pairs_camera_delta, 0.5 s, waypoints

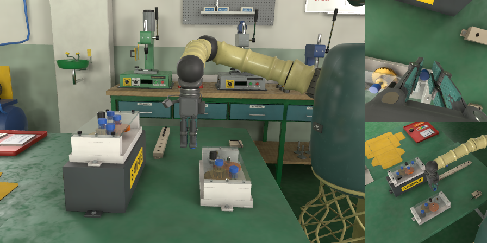R 20 62 1044, -2 97 25, 11 -25 96, 23. Base. Camera 1271, 2 -97 -25

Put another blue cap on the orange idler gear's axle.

position x=+88 y=-17 z=-75 rotation rx=-0.1 ry=+0.0 rz=-0.3 grip=-9
